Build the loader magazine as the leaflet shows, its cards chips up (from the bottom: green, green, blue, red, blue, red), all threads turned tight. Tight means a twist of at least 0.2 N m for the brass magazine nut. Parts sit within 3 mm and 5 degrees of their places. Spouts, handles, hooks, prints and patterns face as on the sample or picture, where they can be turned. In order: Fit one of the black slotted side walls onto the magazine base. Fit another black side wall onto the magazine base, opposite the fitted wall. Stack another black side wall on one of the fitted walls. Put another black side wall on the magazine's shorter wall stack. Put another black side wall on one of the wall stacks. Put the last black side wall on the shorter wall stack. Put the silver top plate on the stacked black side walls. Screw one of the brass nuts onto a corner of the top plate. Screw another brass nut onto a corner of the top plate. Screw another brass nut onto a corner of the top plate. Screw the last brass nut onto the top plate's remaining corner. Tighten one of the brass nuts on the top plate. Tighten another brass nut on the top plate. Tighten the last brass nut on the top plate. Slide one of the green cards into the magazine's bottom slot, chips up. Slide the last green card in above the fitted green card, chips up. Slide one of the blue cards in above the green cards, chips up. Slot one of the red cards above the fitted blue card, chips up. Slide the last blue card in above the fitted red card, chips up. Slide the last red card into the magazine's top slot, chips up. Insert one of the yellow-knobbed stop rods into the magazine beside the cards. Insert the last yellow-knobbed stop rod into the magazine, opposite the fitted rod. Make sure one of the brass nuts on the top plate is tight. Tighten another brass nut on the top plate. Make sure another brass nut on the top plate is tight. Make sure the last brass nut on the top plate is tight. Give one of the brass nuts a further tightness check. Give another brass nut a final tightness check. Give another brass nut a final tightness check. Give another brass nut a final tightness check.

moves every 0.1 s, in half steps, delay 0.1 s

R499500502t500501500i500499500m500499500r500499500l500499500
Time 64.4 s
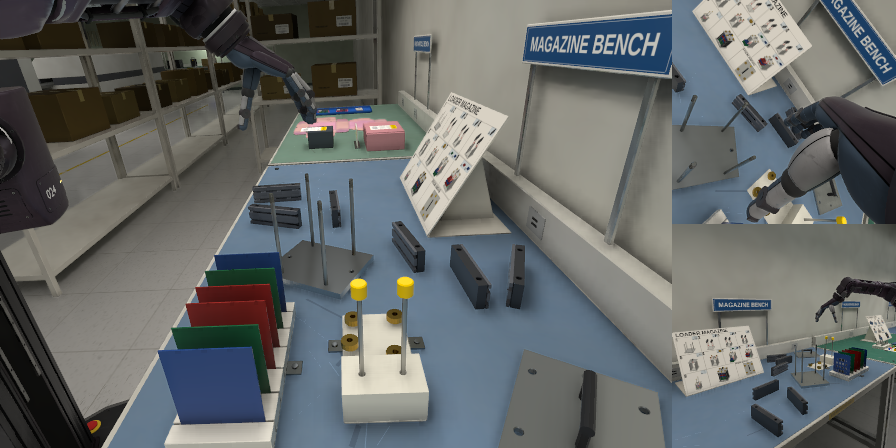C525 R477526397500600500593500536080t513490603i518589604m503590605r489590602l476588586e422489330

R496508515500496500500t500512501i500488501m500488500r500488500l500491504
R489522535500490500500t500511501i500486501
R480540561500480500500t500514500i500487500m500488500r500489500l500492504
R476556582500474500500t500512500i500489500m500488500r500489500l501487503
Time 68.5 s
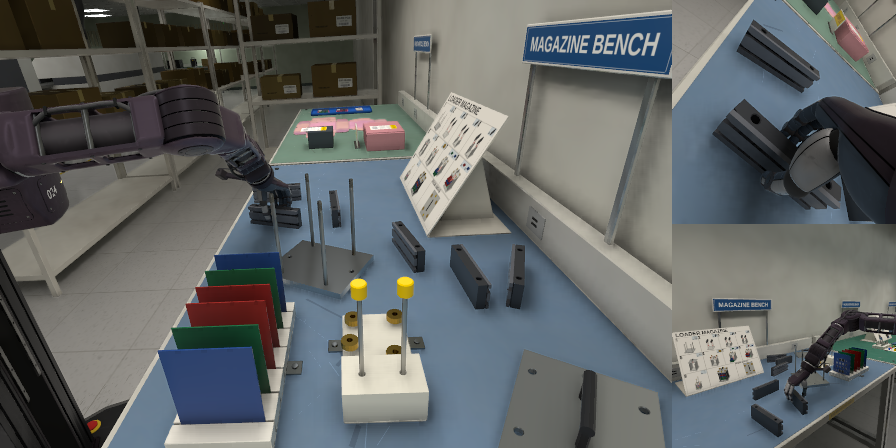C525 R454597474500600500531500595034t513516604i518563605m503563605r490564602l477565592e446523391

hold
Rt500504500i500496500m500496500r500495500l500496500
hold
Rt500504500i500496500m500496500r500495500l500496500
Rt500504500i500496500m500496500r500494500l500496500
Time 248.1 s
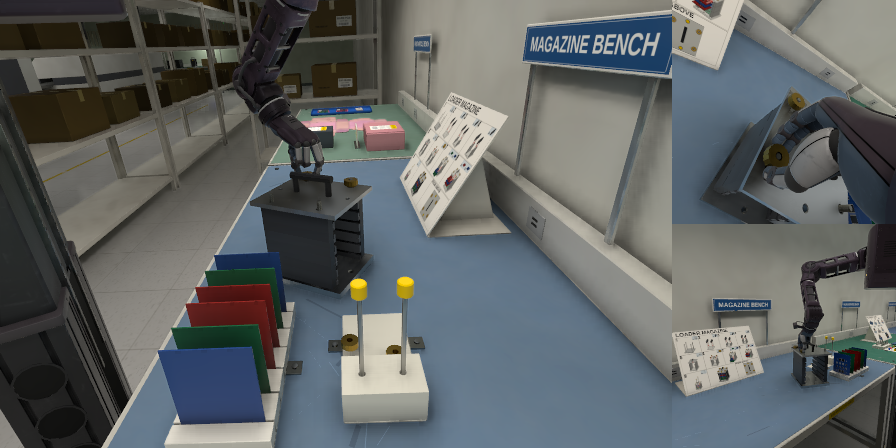C525 R483559435500600500585500447022t512520605i520555606m506555606r492534556l482533550e491467413

R497500500500558500500t501510498i499498499m499497498r500500499l500500499e491504508
R497500500500592500500t501511498m499496499r500500497l501500498e489506509
R497500500500614500500t502510498i499497499e493510505
R497498500500626500500t502510498m500496499l501500498e498514499
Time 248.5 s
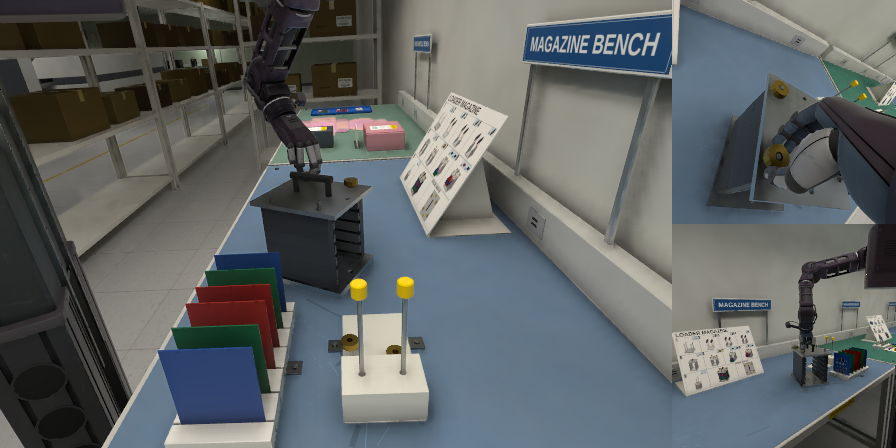C525 R483559435501600500546500411020t512522604i520556605m505555605r492534553l482533548e489468415

R498500499500626500500t502511498i499495499m500495498r500500498l500500498
R498500499500626500500t502512497i499494499m500494498r500500498l500500498
R497500500502628501500r500500498l500500498
R497500500502628501500r499500498l500500498
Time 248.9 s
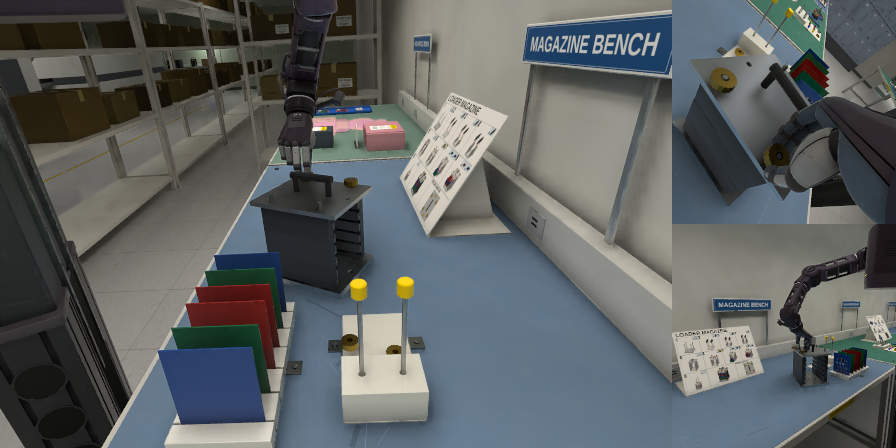C525 R483559435501600500466500406020t512523604i520556605m505555605r492534551l482533546e492472410

R498500499502626501500t502510497m500495498r499500498
R498500499500626500500t501508498i499495498r500500498l500501498e546516418
R497500500500628500500t502509498r500501498
R499498502500626500500t502511497
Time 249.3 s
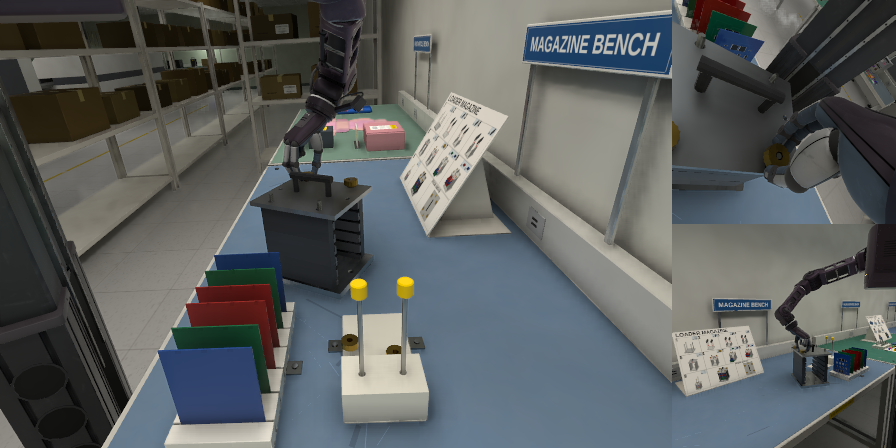C525 R483559435500600500408500462020t512522604i520556605m505555605r492534549l482534544e500475395

R500500500501626498500t502512497i499494499m500494498r500501499l500501499
R498500499501626498500r500501499
R497498500501628498500
R497498500502628501500t501511497i499493498r500501499
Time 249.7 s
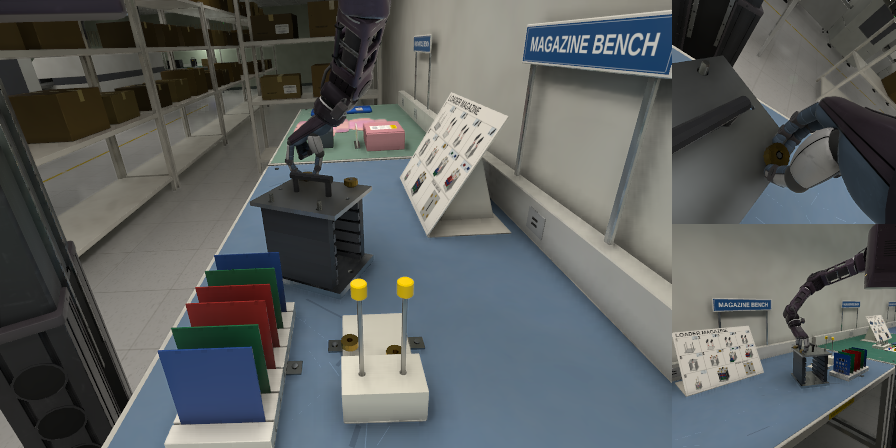C525 R483559435501600499409501542020t512523604i520556605m505555605r492535547l482535543e508473378

R496500502502614501500
R497498500503580500500
R496498502501548498500
R497498503500530500500
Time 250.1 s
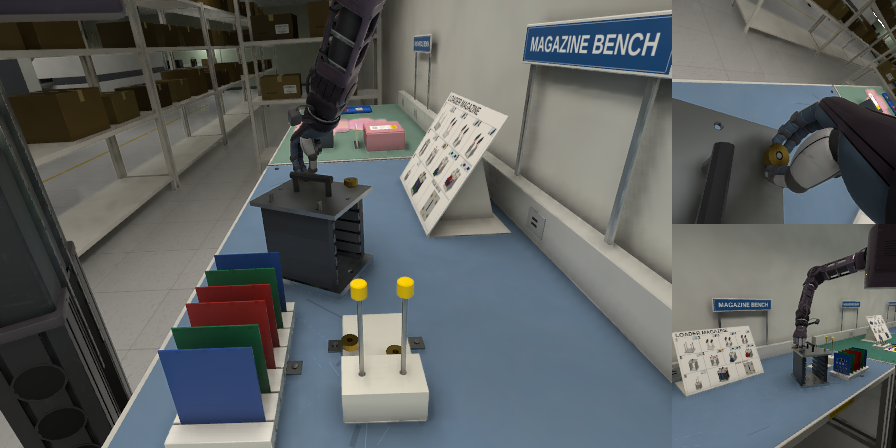C525 R483559435500600500448500585020t512523604i520556605m505555605r492536547l482535543e510463379

R497498503500528500500t501508498i499496499m500496499e500482513
R499498502500528500500t501510498
R498500499498530499500m500497499
R497500500498528499500t501509498e500500500
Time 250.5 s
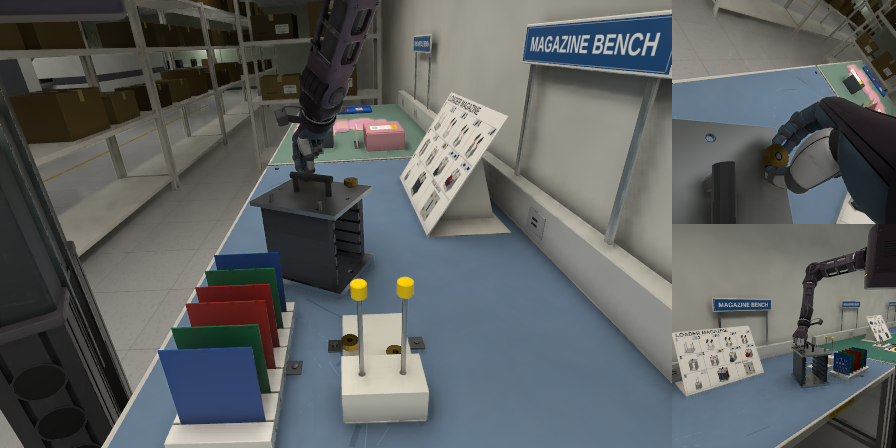C525 R483559435500600500465500594020t512522604i520556605m505555606r492536547l482535543e510460381

R497500500498528499500
R499500502500544500500e502514486
R497498503503578500500e501538467
R497500503503610500500e495582441
